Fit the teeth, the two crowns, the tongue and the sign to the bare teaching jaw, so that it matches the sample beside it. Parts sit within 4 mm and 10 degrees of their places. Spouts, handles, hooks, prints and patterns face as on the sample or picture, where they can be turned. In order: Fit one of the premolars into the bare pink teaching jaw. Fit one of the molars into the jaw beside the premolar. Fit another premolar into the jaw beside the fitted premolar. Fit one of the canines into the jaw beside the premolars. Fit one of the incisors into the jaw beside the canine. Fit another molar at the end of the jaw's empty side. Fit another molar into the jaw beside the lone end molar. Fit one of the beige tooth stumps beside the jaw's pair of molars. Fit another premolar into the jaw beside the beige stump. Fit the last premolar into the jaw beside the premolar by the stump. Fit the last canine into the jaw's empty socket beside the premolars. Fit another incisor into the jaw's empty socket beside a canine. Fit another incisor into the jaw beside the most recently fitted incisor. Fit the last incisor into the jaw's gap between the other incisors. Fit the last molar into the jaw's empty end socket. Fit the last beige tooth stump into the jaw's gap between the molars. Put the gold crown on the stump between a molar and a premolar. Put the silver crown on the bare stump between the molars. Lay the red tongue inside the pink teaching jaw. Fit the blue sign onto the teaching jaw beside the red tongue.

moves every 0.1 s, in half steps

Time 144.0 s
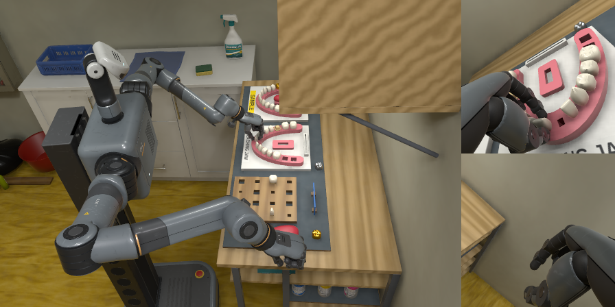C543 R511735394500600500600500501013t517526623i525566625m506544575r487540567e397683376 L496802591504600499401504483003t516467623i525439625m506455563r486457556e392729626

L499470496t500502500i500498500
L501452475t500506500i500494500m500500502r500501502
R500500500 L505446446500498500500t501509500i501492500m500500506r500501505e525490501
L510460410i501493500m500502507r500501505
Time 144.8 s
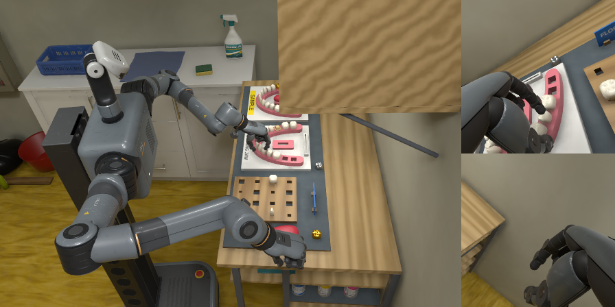C543 R511735394500600500600500501013t517526623i525566625m506544575r487540567e397683376 L500790557503600500402503481018t517477623i526430625m506456574r487459565e409744618

L513500368500498502500m500500501e589564426
R500500502 L513500368m500500501e585556417
L511500369498498502500e581548407
L512500371e575538400
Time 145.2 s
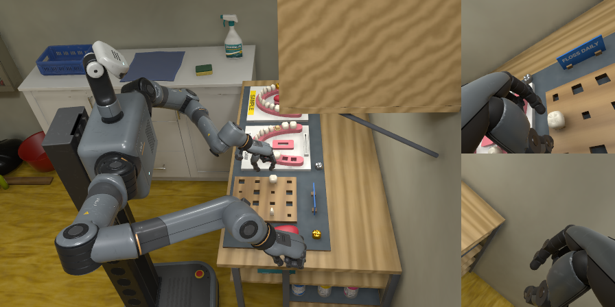C543 R511735395500600500600500501013t517526623i525566625m506544575r487540567e398683376 L502790528502600500402502480018t517478623i526430625m506456575r487460567e429756599

L514500370e570526395
L512502375500498502500e562516395
L511506385e551508401
L507518409e531506424
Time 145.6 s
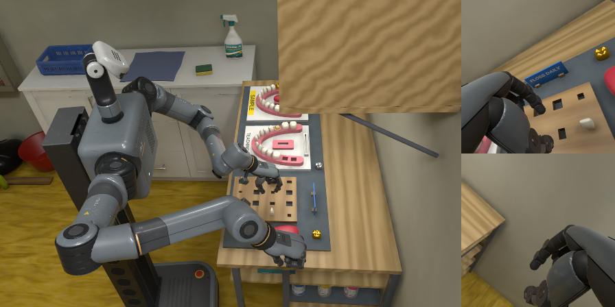C543 R511735394500600500600500501013t517526623i525566625m506544575r487540567e398683376 L505791501501600501402501478018t517478623i526430625m506456575r487460567e443760576

L505528438498500500500e516504448
L502530469
L500524492
L500514500
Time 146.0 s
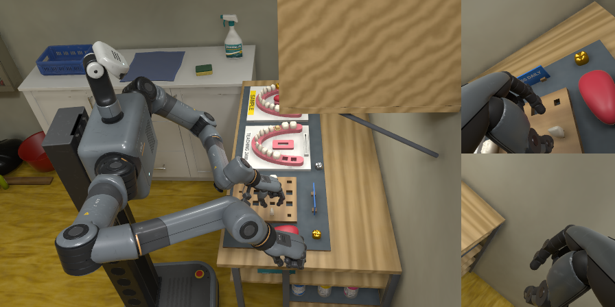C543 R511735394500600500600500501013t517526623i525566625m506544575r487540567e398683376 L506797492500600500402500478018t517478623i526430625m506456575r487460567e444761569

hold
hold
L498516500t500498500i500501500
L498532500
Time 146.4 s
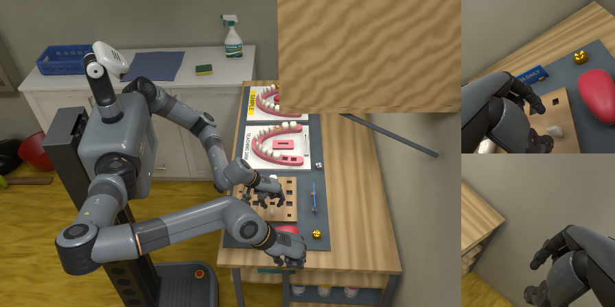C543 R511735394500600500600500501013t517526623i525566625m506544575r487540567e398683376 L506799492500600500402500478018t517478623i526430625m506456575r487460567e444762569

L500536500500502500500t500494499i499505499m500500499r500500498
L500532500t500497500i500503500m500501500r500500499
L498522500t500496500i500503500m500500499
L498510500t500501501i500499501m500500501r500500501
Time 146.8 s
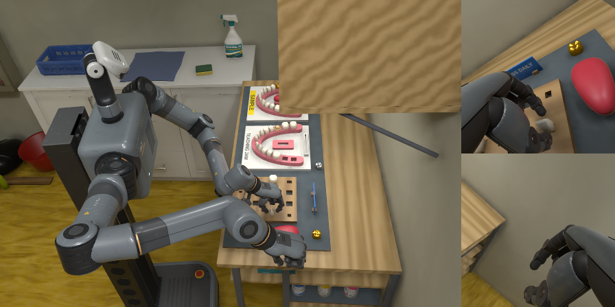C543 R511735395500600500600500501013t517526623i525566625m506544575r487540567e398683376 L506805492500600500402500479012t517473623i525433624m506457575r487460566e442763569

Lt500498500i500502500m500499500
L500500500t500492498i499508498m500500498r500500498
Lt500501500i500501500m500500501r500500501
Li500498501m500500501r500500501
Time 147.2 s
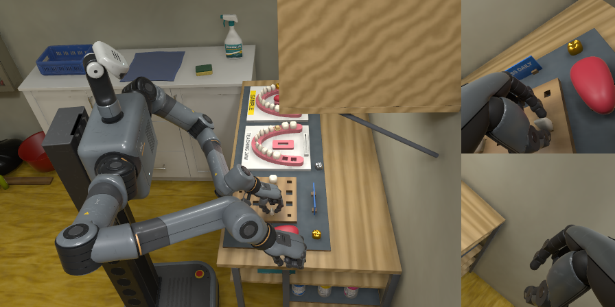C543 R511735395500600500600500501013t517526623i525566625m506544575r487540567e398683376 L506806492500600500402500479005t517469622i525438624m506456574r487460565e442763569

Lt500502501i500498501
Lt500497500i500503500
L500500500i500505500
Lt500495500i500504500
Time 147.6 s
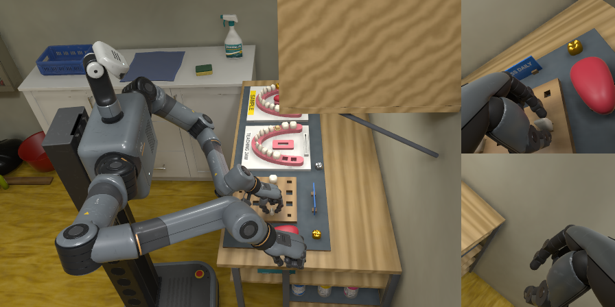C543 R511735395500600500600500501013t517526623i525566625m506544575r487540567e398683376 L506806492500600500402500479006t517470623i525438625m506456575r487460567e442763569

Li500504500
Lt500497500i500505500
Lt500500499i500501500
Lt501496499i500504498m500500498r500500499
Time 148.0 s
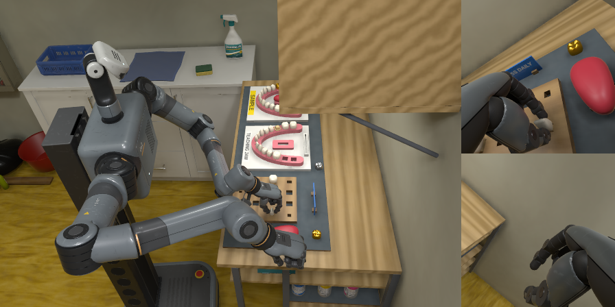C543 R511735395500600500600500501013t517526623i525566625m506544575r487540567e398683376 L506806492500600500402500479003t517468623i525440625m506456575r487460567e442763569

Lt501492498i499508497m500500497r500500497
Lt501490497i499509496
Li499509497m500500497r500500497
Lt502490498m500500497r500500497
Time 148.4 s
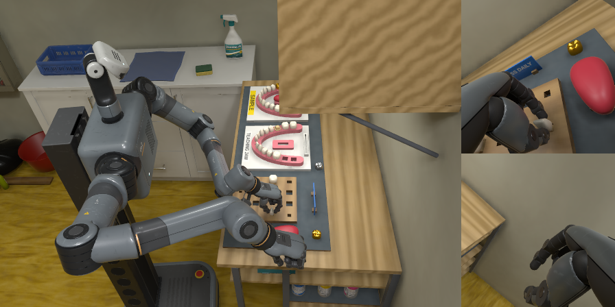C543 R511735395500600500600500501013t517526623i525566625m506544575r487540567e398683376 L506806492500600500402500479001t516467623i525442624m506456572r487460564e442763569

Lm500500497r500500497
Lt503491498m500500497r500500497
hold
L500500500500498500500m500500497r500500497
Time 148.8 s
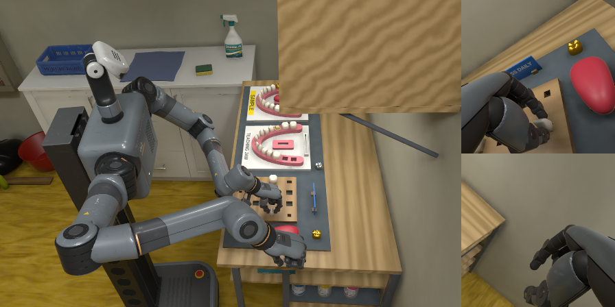C543 R511735395500600500600500501013t517526623i525566625m506544575r487540567e398683376 L506806492500600500402500479001t516466623i525441625m506456569r487460561e442763569

L500500500500486500500
L498498500500474500500m500500497r500499498
L498486500500480500500
L500470500
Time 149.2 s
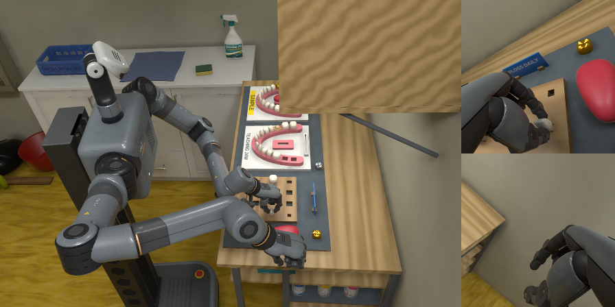C543 R511735394500600500600500501013t517526623i525566625m506544575r487540567e398683376 L505805492500600500406500466001t516466623i525441625m506456565r487459558e442765565

L499444506m500499498r500499499e513486505
L498424521e515484515
L495424554500496500500e504488540
L490436590500494500500
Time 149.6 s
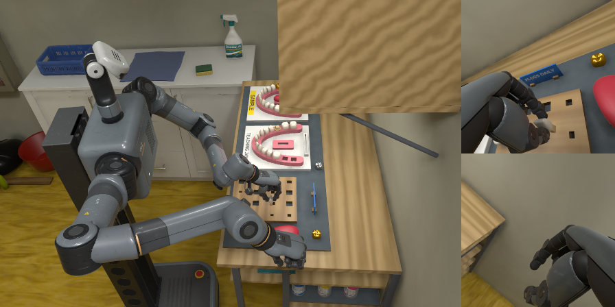C543 R511735394500600500600500501013t517526623i525566625m506544575r487540567e398683376 L505790497501600500406501465002t516466623i525441625m506455563r487458557e443762569

L487460613500494502500
L487480623502494502500
L488492625502492500500e446490593
L487494623500492500500e440484592
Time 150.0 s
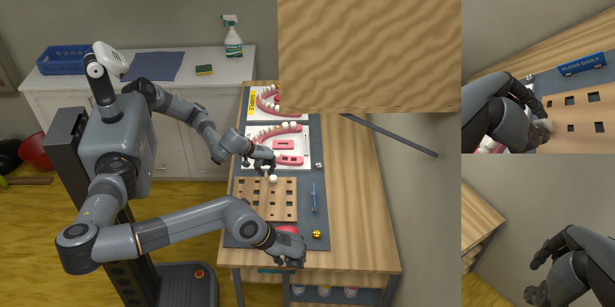C543 R511735395500600500600500501013t517526623i525566625m506544575r487540567e398683376 L503784520500600500408500461002t516466623i525441625m506455563r487458557e434761589

L485494624500494500500e434480585
L485494624502494500500e429474580
L487494623502492502500e427466573
L488494625500492502500e424460567
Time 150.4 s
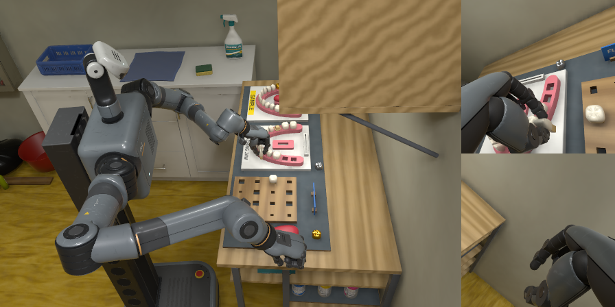C543 R511735395500600500600500501013t517526623i525566625m506544575r487540567e398683376 L499783551500600500410500456002t516466623i525441625m506455563r487458557e418755607

L488494625500492500500e421456562
L487496621502492500500
L487508613502494500500
L490524598500494500500
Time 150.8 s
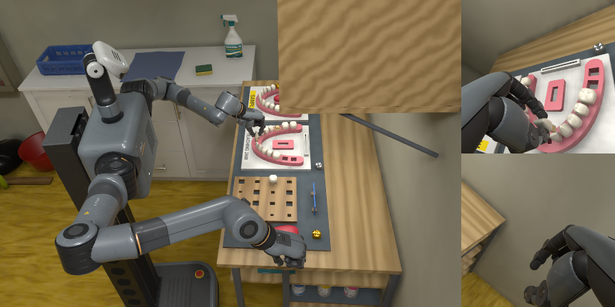C543 R511735395500600500600500501013t517526623i525566625m506544575r487540567e398683376 L497782575500600500413500451002t516466623i525441625m506455563r487458557e401746618

L494544560
L498558521
L500550502
R501500496 L502532498
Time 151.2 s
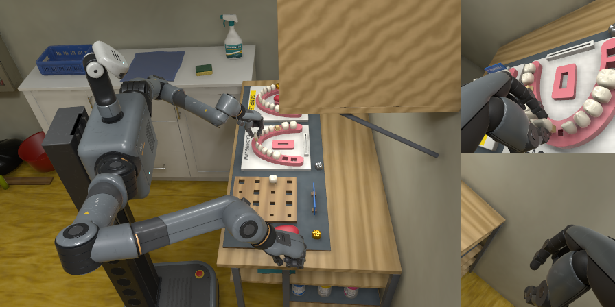C543 R511735395500600500600500501013t517526623i525566625m506544575r487540567e398683376 L496793586500600500414500450002t516466623i525441625m506455563r487458557e395746618

R500500498 L500514500
hold
hold
Lt504491497r500499499
